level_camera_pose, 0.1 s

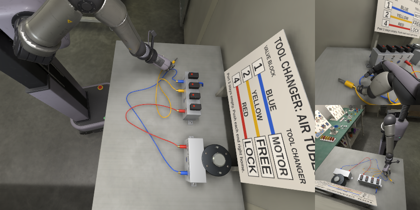R 94 652 468, 39 80 46, 76 0 -65, 14, tips 13 20 105, 13 58 105, 5 36 62, -9 34 55. Base. Camera 705, 5 93 35, 100 -5 0
R524663367539580546576500435014t500500500i500500500m500500500r500500500 B500500500

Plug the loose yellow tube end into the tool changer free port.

R524666369537580548579500438014
